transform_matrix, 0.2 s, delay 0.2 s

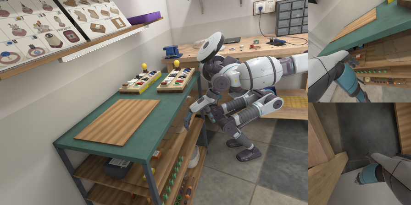R 557 -631 259, 13 -86 -48, 1 49 -87, 106, tips 30 58 150, 38 177 119, 6 190 125. L 533 504 781, 1 1 -100, -100 4 -1, 119, tips 22 14 152, 30 -130 154, 6 -130 154. Base. Camera 773 1356 1385, -2 -90 -44, -97 12 -20
right matrix: -0.991 0.012 0.134 0.557 -0.111 0.490 -0.864 -0.631 -0.076 -0.872 -0.484 0.259; gripper: 0.106; thumb: 0.030 0.058 0.150; index: 0.038 0.177 0.119; middle: 0.006 0.190 0.125
left matrix: -0.035 -0.999 0.007 0.533 -0.999 0.035 0.005 0.504 -0.005 -0.007 -1.000 0.781; gripper: 0.119; thumb: 0.022 0.014 0.152; index: 0.030 -0.130 0.154; middle: 0.006 -0.130 0.154
base: 0.000 0.000 0.000

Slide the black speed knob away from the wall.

right matrix: -0.998 -0.037 0.048 0.557 -0.056 0.257 -0.965 -0.662 0.023 -0.966 -0.258 0.223; gripper: 0.105; index: 0.038 0.178 0.120; middle: 0.006 0.190 0.126
left matrix: -0.035 -0.999 0.007 0.533 -0.999 0.035 0.005 0.505 -0.005 -0.006 -1.000 0.781
